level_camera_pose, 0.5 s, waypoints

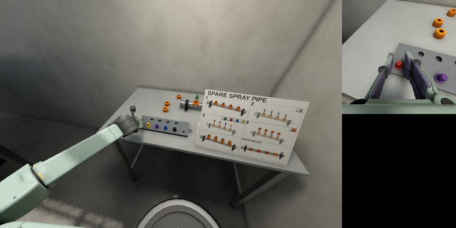R -193 480 498, -7 63 77, 100 0 9, 28. Base. Camera 533, 0 65 76, 100 0 0
R452620375493563577600500509028 B500500500

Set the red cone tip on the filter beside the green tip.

R452621375493563577600500509012
